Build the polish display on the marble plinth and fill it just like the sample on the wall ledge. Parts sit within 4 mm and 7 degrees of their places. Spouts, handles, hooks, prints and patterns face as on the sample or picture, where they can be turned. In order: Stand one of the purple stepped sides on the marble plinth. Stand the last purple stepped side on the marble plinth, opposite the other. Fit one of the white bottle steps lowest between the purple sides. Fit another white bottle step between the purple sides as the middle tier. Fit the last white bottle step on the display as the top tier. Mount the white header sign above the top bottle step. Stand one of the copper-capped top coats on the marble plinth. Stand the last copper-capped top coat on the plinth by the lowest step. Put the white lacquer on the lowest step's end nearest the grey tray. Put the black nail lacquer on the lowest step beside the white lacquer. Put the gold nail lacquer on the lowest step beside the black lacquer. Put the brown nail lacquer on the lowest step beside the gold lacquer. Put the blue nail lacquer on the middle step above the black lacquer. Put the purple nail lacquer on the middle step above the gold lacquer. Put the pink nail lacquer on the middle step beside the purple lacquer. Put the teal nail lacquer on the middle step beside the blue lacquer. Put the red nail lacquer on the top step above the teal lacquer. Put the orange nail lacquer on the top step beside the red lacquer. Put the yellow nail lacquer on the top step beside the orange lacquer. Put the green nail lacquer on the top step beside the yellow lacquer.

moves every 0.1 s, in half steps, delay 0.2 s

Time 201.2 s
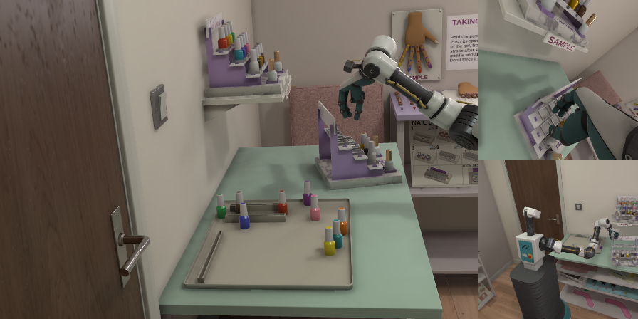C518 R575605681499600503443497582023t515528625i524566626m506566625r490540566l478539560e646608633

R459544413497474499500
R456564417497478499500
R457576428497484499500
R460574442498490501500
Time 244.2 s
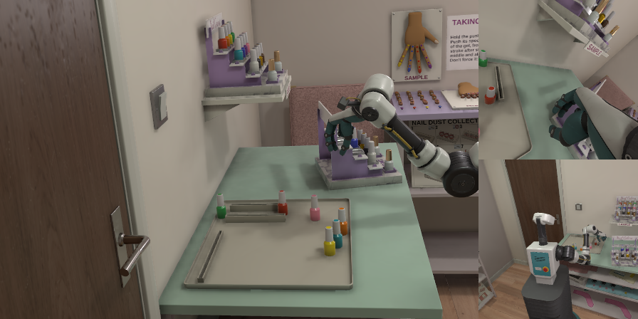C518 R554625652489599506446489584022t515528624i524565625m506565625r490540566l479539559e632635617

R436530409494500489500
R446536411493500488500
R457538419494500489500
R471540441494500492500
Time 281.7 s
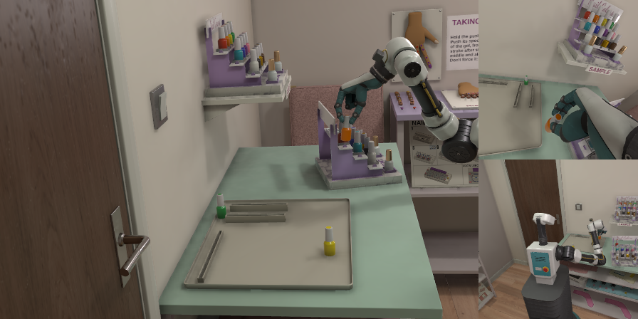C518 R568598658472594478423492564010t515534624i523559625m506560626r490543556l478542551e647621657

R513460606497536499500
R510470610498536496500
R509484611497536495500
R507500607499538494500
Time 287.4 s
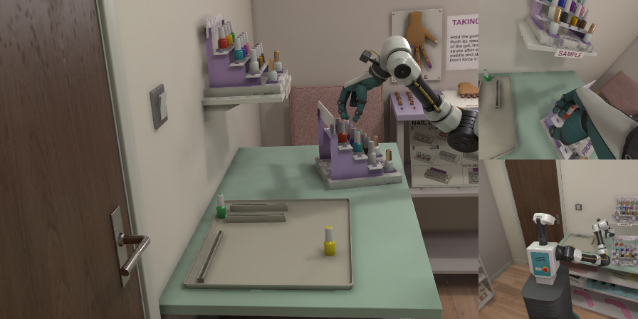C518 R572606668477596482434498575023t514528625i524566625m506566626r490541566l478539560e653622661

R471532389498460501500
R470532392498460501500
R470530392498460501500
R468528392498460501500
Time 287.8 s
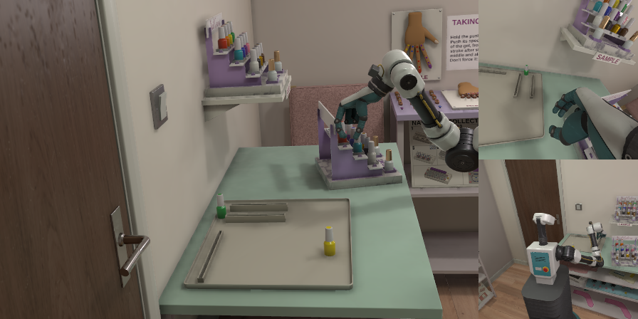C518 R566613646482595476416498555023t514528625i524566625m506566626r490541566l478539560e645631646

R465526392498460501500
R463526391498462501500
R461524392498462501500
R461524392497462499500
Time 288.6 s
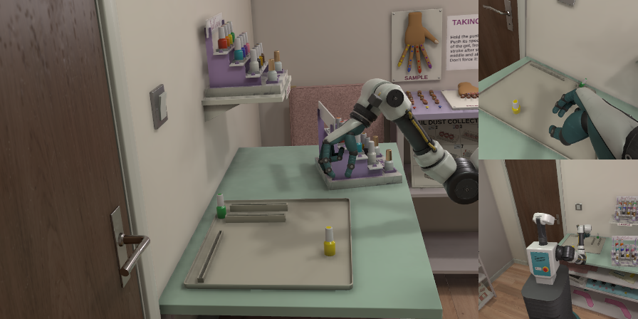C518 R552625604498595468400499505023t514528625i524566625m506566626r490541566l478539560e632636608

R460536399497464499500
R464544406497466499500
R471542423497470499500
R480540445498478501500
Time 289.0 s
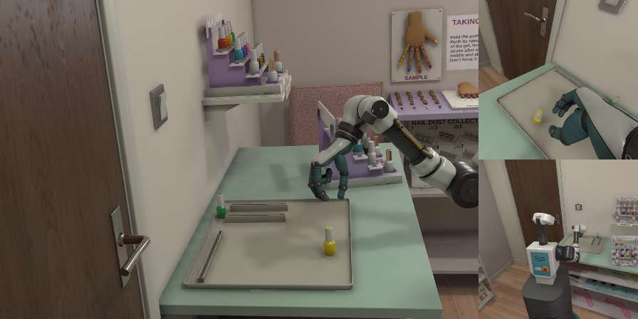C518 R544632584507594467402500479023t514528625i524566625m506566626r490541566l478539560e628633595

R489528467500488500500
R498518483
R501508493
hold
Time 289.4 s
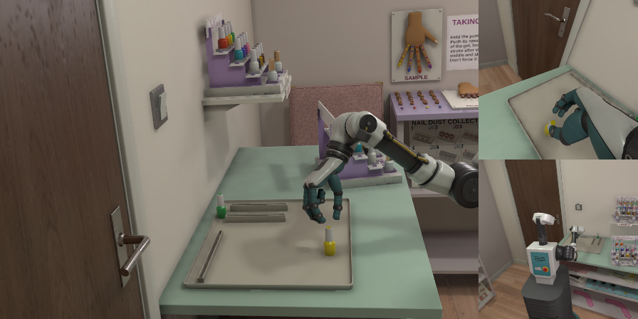C518 R541639576511594468405501469023t514528625i524566625m506566626r490541566l478539560e628631592

hold
hold
R504516500499500503500t501506499i500496500m500494499
R504534500
R504542500t500506500i500496500m501494500
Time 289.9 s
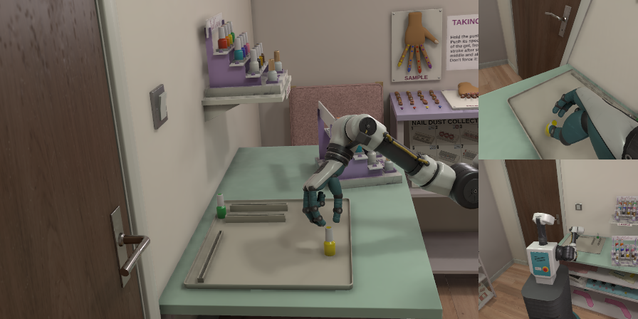C518 R541640576511594467405500469023t515528625i524565625m506566626r490541566l478539560e628632592

R502530499i500496500m501495500
R501518497t500498500i500496500m500501500
Rt500503499i500499500m500499499
Rt501509497i499499499m499497499r500500498l501500499
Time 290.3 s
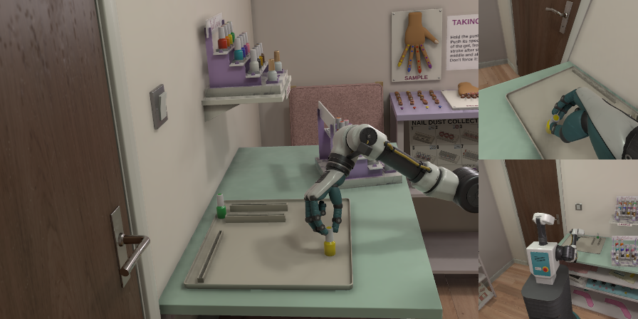C518 R541647577510594467405499469012t515532625i524561625m507559626r490541566l478539560e631635592

Rt501511497i499498499m500495499r500500497l501500497
Rm500495498r500500497
Ri500496499r500500497l501500497
Rr500500497
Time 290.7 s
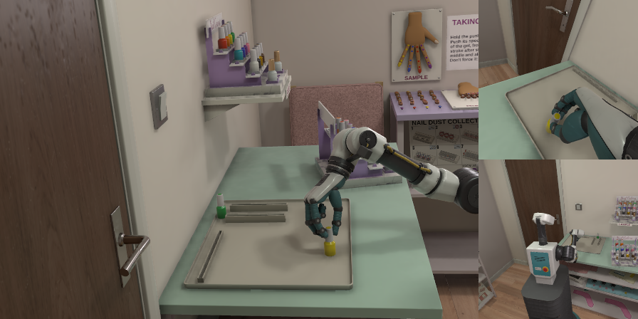C518 R541648576510594467405499469011t515534624i523561625m506560626r490541564l479539558e631635592

R504486500r500500497l501501498
R503470501r500500497l500500498
R505450513501504502500l500500498
R509436534502512504500r500501497l500500498
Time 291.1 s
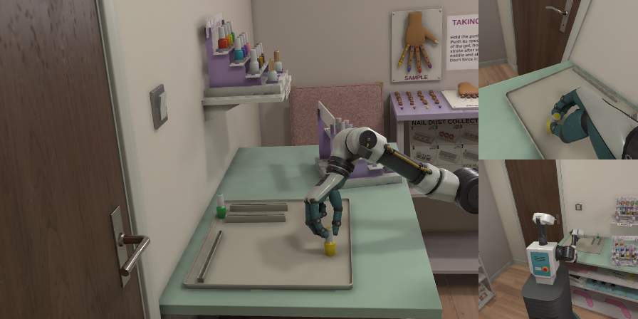C518 R541647577510594467405499469011t515534624i524561625m507560625r490541560l479539555e630635592

R517432559502520504500l500501498
R522430581500526504500
R526432592500532504500r500501498l500501499
R527434599500534504500
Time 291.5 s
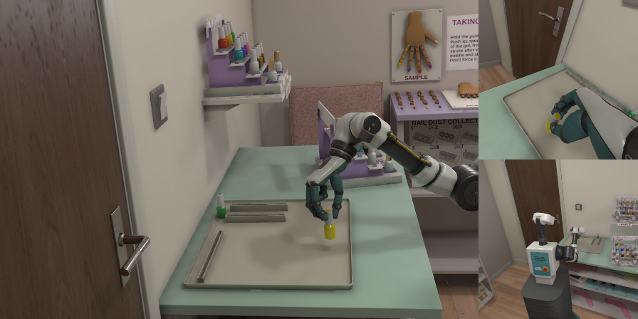C518 R543636585505594467402498478011t515534624i524561625m507560625r490541557l479540552e630635598

R529436598502536504500
R530436595501538502500m499494498r499501499l500501499
R530436595499538503500t501510497i499495498
R531434597499538503500
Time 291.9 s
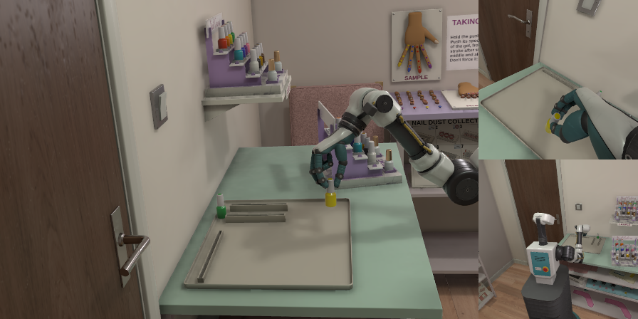C518 R547623604494594467400495502011t515534624i524561625m507560625r490542556l478541551e630635611

R532436599501538502500
R532436596501538502500
R532440596499538503500t501508498i499497499m500496498
R533440598498538501500
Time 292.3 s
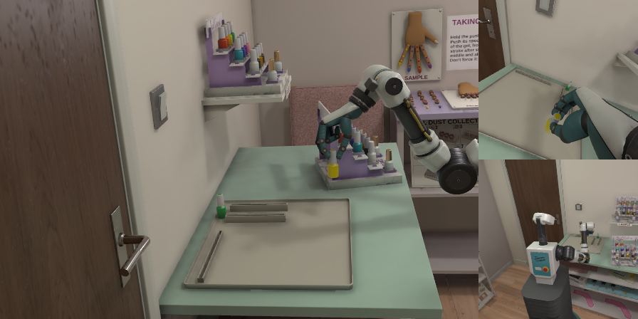C518 R553611624484594470404493528011t515534624i524560625m506559625r489543555l478542550e631631625

R534444599498536501500
R534446599500532500500
R534450602500532500500
R534452604500530500500
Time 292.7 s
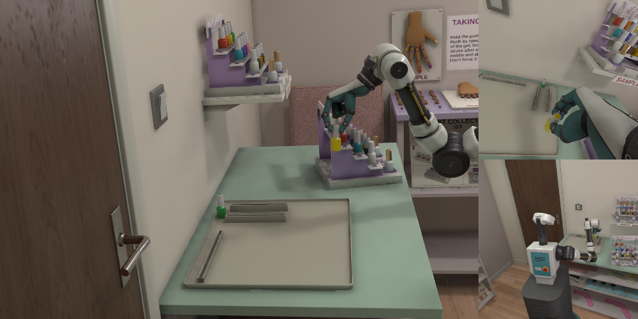C518 R559601644476593473414493551011t515534624i524561625m506559625r489543555l478542550e635624642

R534458604500530500500
R535462606500528500500
R533468609500528500500
R531472610500528500500
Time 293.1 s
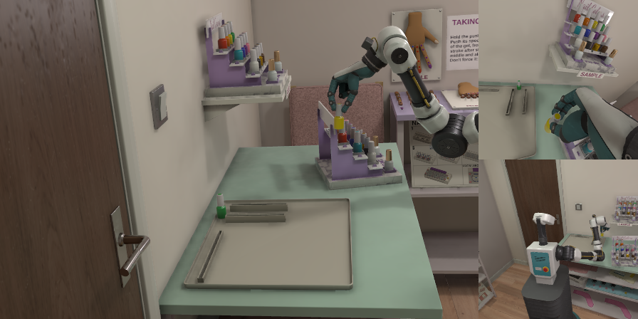C518 R565592665471593479427493568011t515534624i524561625m506559625r489543555l478542550e642615657

R528480609500528500500
R524486610499530498500
R519498612499532498500
R511512612499534498500t500509497i499496499m500495498
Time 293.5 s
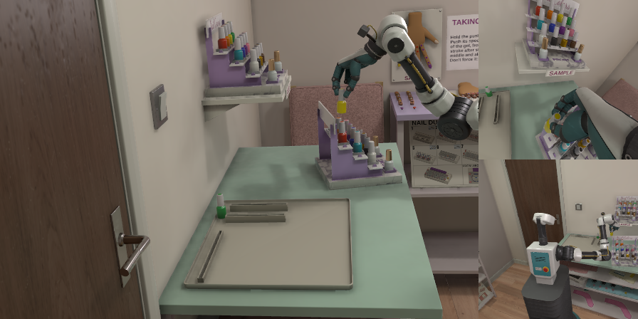C518 R570588688468593484441494580011t515534624i524561625m506559625r489543555l478542550e650608666

R506530601500532496500t500511497i499495499
R503544587500528496500t500512496i499494498m500494497
R500562564501522497500
R499578546501518497500m500493497
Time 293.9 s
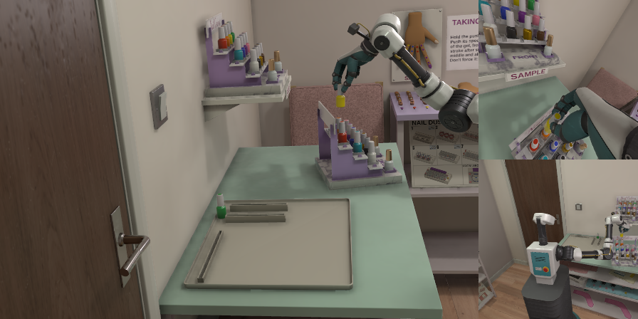C518 R572593711468594489461497592011t515534624i524561625m506559625r489543555l478542550e649605667

R499578528502512499500
R500566513t500507498i499497499m500495498
R502546504
R504524498500502500500
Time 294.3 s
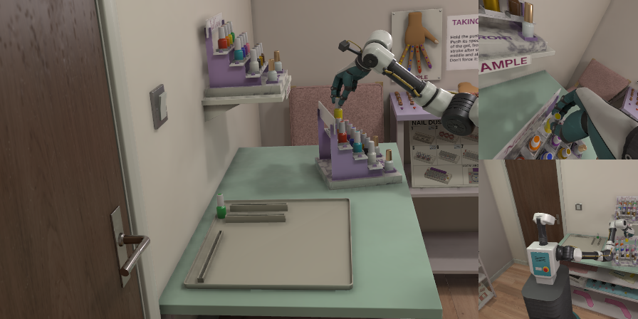C518 R571607719468594493469497595010t515534624i524560625m506559625r489543555l478542550e654610668

R503508496
hold
R501498497
hold
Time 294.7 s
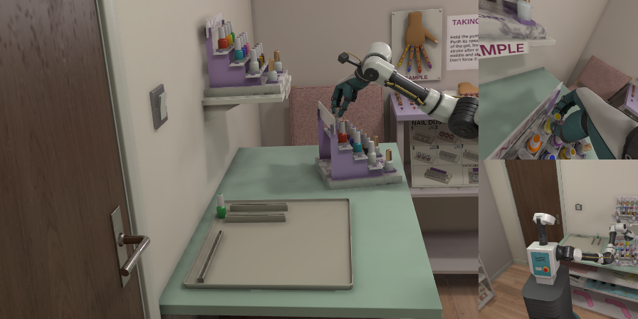C518 R571612719468594493470497595011t515534624i523561625m506559625r489543555l478542550e656611668

hold
hold
R501496497
R498500496
R494502497501498497500
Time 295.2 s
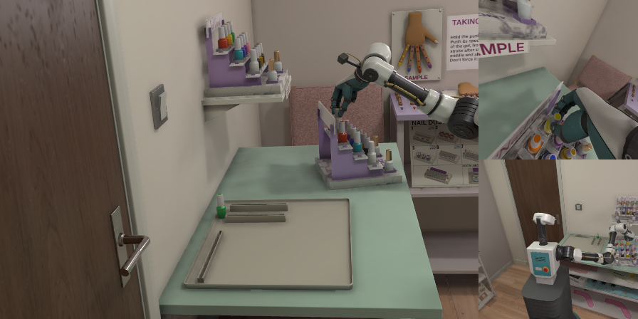C518 R571612719468594493470497595011t515534624i523561625m506559625r489543555l478542550e656612668

R491502496
R491502496
R495506496502500499500
R501506497
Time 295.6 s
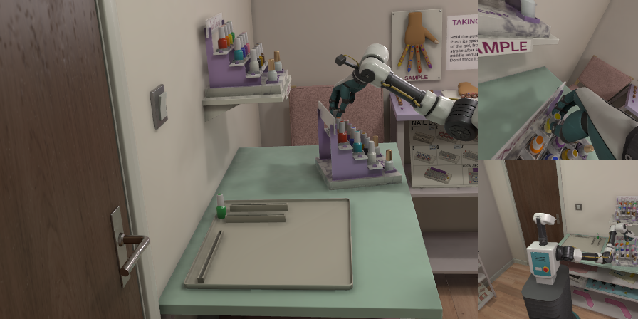C518 R569614719469595493469497595011t515534624i523561625m506559625r489543555l478542550e653612666

R504506498
R504508498
R501508497
hold
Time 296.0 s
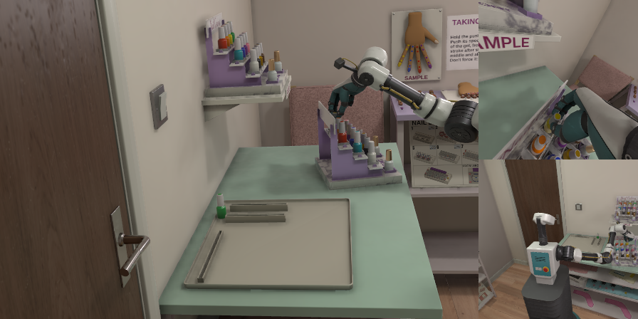C518 R569616719470595493469497595011t515534624i523561625m506559625r489543555l478542550e654613666

hold
R504498498
hold
hold
Rt500504499i500498500m500497499
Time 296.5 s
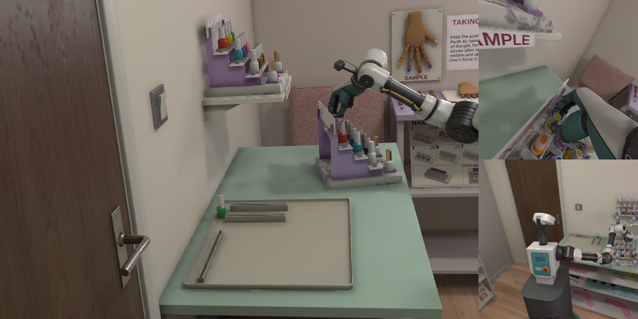C518 R569617719469595494469497595011t515534624i523561625m506559625r489543555l478542550e654614666

Rt500499500i500500501m500499500
Rt500498500i500502500m500502500
Rt500496500i500504499m500505500
Ri500504499
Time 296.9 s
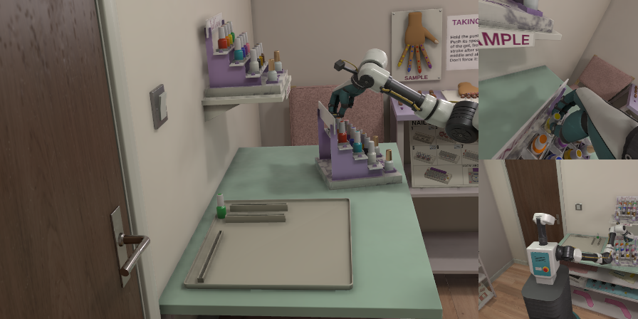C518 R569617719470595493469497595014t515532624i523562626m506560625r489543555l478542550e654614666

Ri500502500
Rt500498500m500502500r500499504l500499503
hold
R503486496i500501500r500498506l501498506
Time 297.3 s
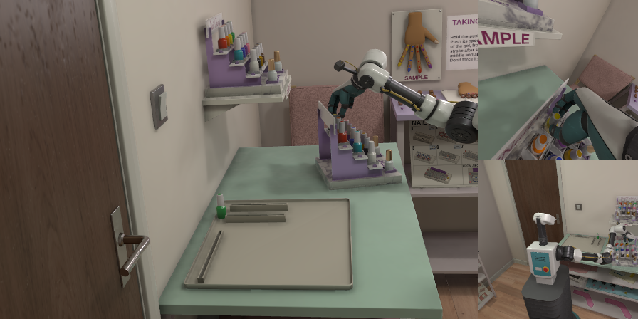C518 R569617719470595493469497595021t515529624i523565625m506565625r490542556l478541551e654614666

R503472496r500499503l501499503
R504456491500498500500
R508442485r500500502l500500502
R512432467500494500500l500500503
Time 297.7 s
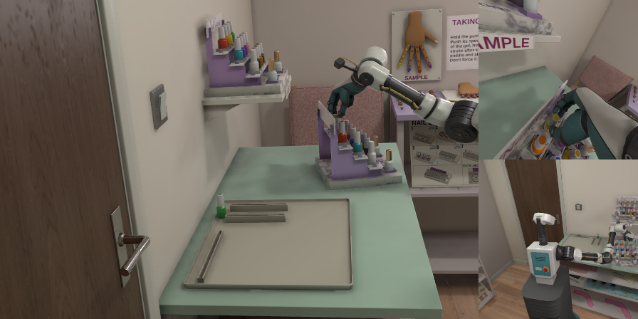C518 R569613718470595493469497595022t515528624i523566625m506565625r490541562l478539556e652612666

R517428446500486500500r500500502l501500502
R518428432500478500500r500500502l501500502
R517428425500470500500r500500502
R515428422500466500500
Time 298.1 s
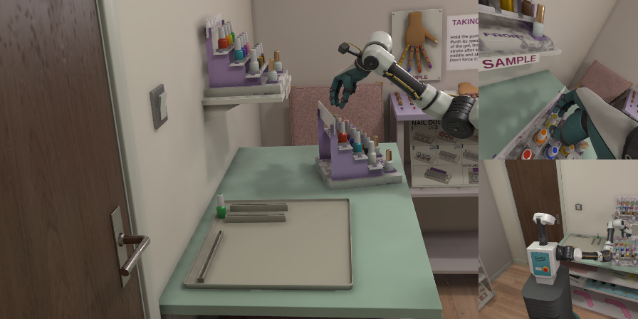C518 R571600709470595491461497592023t515528624i523566625m506565625r490541564l479539559e652609667

R517430421500466500500
R522434430498470501500
R524436447497474499500
R524438465499476498500
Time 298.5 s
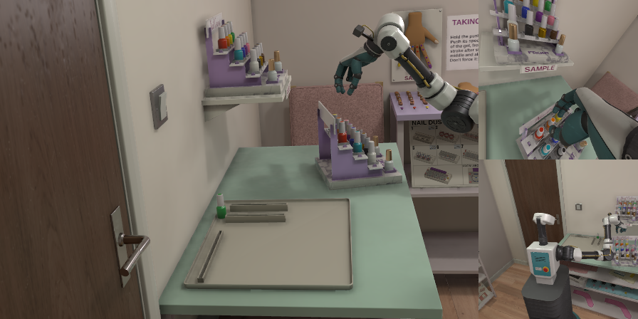C518 R575588695473595485442496582023t515528624i523566625m506565625r490541566l479539560e652605669

R519444481500480500500
R513460491500486500500
hold
hold
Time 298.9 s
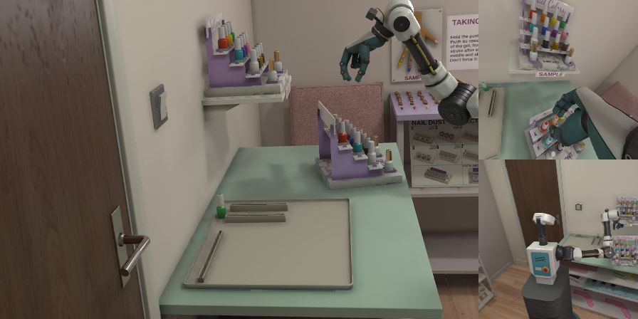C518 R578578690475595481432497573023t515528624i523566625m506565625r490541566l479539560e650600669

R503496496
R503496496
B501500501
B506498509
B515495525
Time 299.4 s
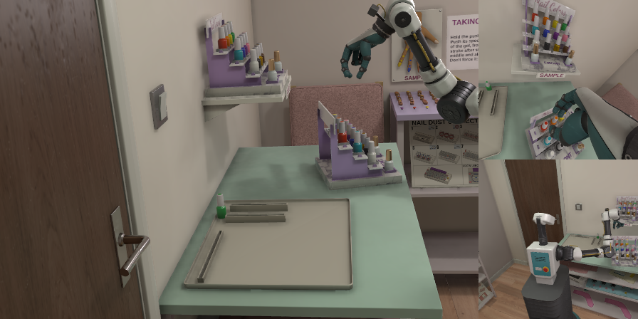C518 R579577690476595481431497572023t515528624i523566625m506565625r490541566l479539560e649600669

B526493543
B535491557
B540490565
R495498496500500500500 B542489568
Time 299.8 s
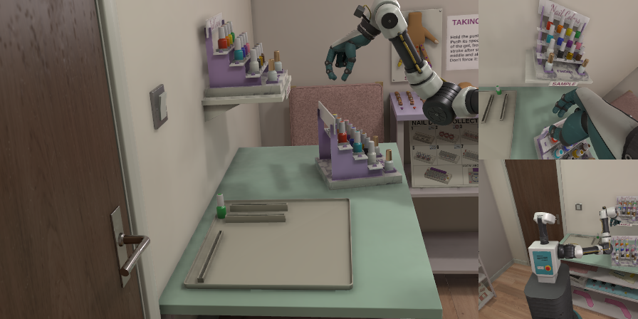C518 R556577678478595478424497565023t515528624i523566625m506565625r490541566l479539560e628600664

B540490565
B535491558
B526493544
R511490499 B516495527
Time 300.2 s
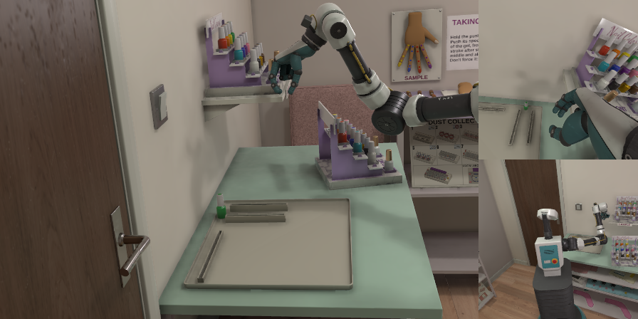C518 R515578649483595474412497548023t515528624i523566625m506565625r490541566l479539560e593600653

hold
hold
hold
hold
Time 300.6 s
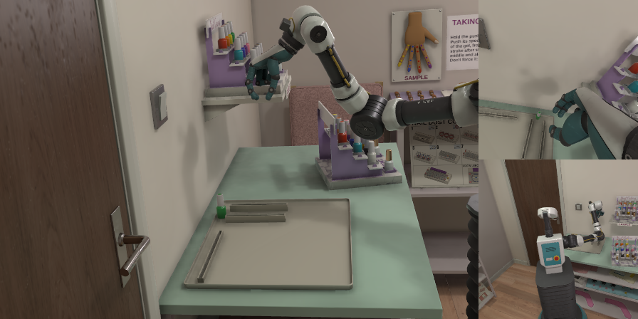C518 R510577644483595474411497545023t515528624i523566625m506565625r490541566l479539560e585599650

hold
hold
hold
hold
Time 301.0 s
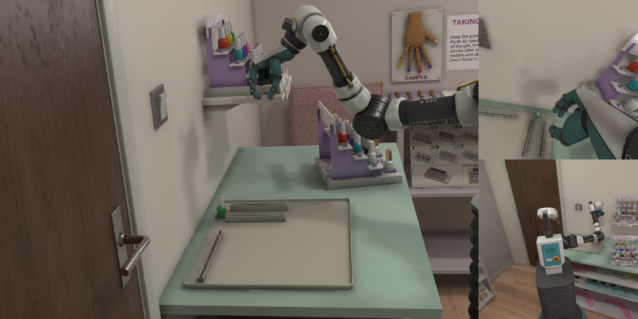C518 R510577644484595474411497545023t515528624i523566625m506565625r490541566l479539560e584600648

hold
hold
hold
R488520499504500498500
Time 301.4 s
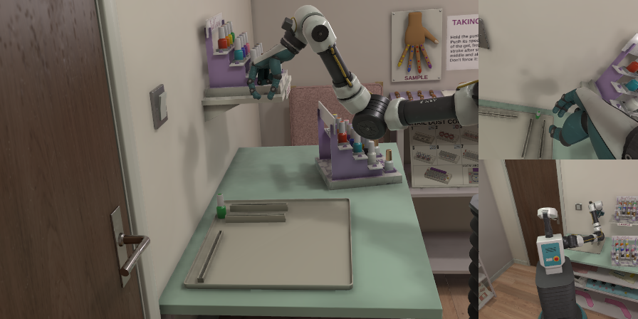C518 R510577644483595474411497545023t515528624i523566625m506565625r490541566l479539560e584599649

R476546501507500496500
R458574502510500493500
R446588501511500492500
R436594495516500492500
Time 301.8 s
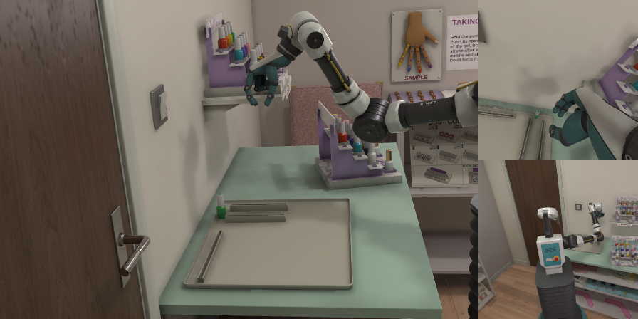C518 R504588645487597478411498545023t515528624i523566625m506565625r490541566l479539560e584603646

R431596493519500490500
R430598492523502488500
R432598495523502488500
R436600495519500490500
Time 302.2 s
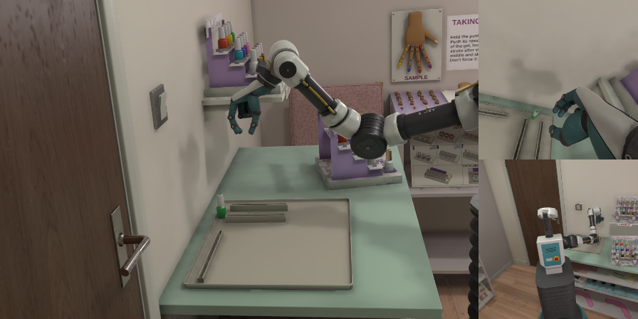C518 R492605645493599488411499545023t515528624i523566625m506565625r490541566l479539560e578610632

R439600496516500492500
R446598497
R452594496506502499500
R467576497
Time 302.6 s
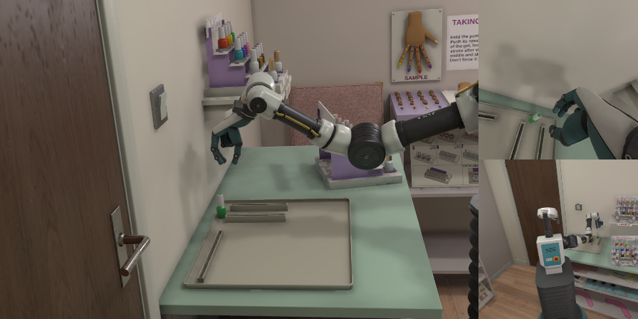C518 R479628645500600499411501545023t515528624i523566625m506565625r490541566l479539560e573611620

R478558498
R490532498
R499514498
R504502498
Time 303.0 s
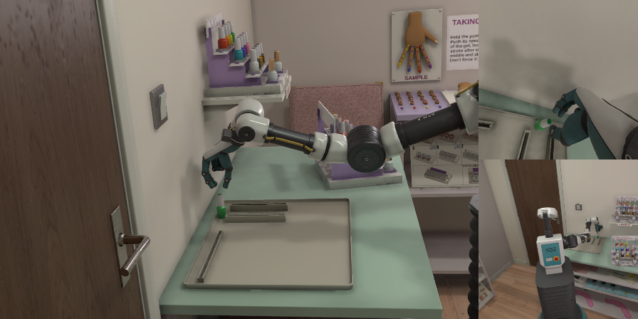C518 R475639644500600500411500546023t515528624i523566625m506565625r490541566l479539560e572611616

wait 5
R504494500
hold
hold
hold
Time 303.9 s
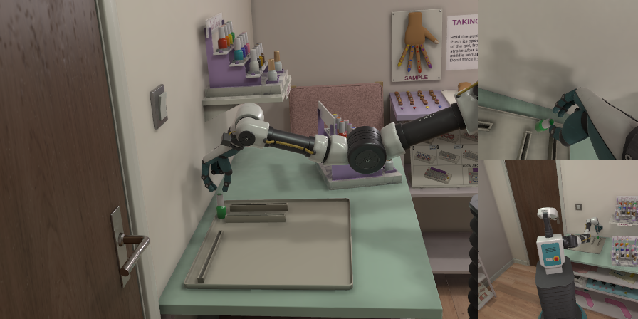C518 R474640644500600500411500546023t515528624i523566625m506565625r490541566l479539560e573612616

R506514499500498500500t500505500i500496500m500495500
R506532499
R506540499i500496500m500495500
R504530498t500504500i500496500m500495500
R504518495t500504500i500496500m500495500
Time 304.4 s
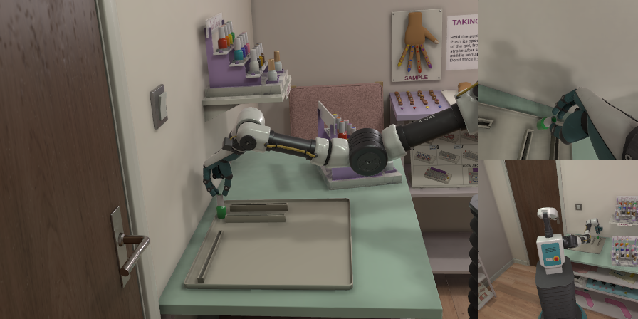C518 R475645645500600500411500545014t515532624i523562625m506561625r490541566l479539560e574614617

Rt500499500i500501500m500494500
R504498498t501503499i500499499m500499499
Rt501509497i499496499m500498498r500500499l500500498
Rt501511497i499495499r500500497l501500497
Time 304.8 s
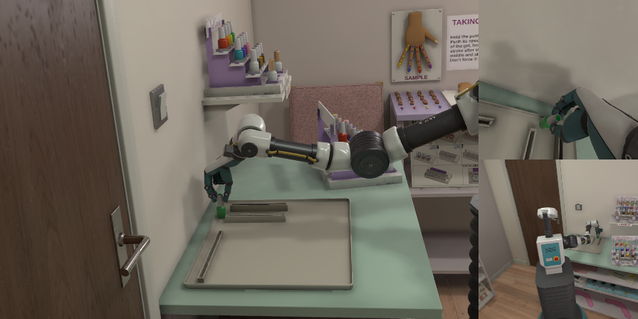C518 R475648644500600500411500545012t515532625i524561625m506556626r490541566l479539560e574615617

Rm500497499
Rr500500497l501501497
R505488497i499494498r500500497
R506472499m499497498l500500498
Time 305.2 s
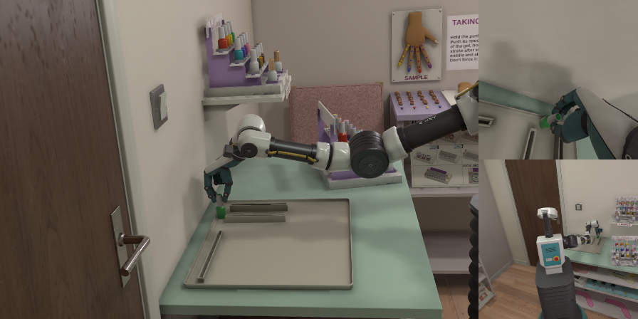C518 R475648644500600500411500545010t515534624i524561626m507557625r490541562l479540556e574615617

R517454498r500501497l500500498
R536444495t501509497l500500498
R560448489t501510497i499493498r500501497l500501498
R579452483l500501498
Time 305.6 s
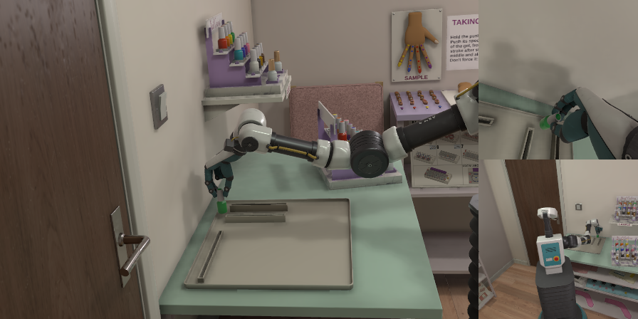C518 R478641644500600500411500545009t515534624i524561625m506556624r490541559l479540553e576617619

R590462477t502512497i499492498m500497499r500501498
R594470473l500501499
R589480471i498491497r500501499
R572486473m500496499
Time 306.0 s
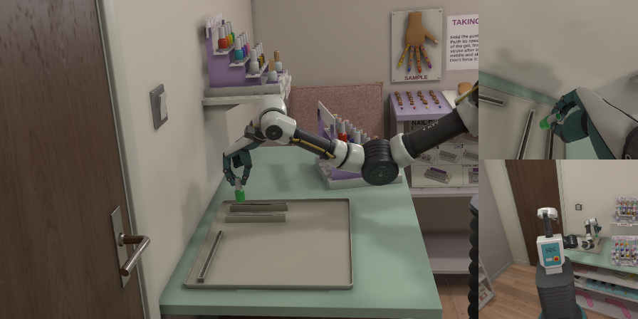C518 R494634640499600500411499545008t514535624i524562626m506556625r490542557l478541551e586627629

R551490480
R526494489
R510496497
hold
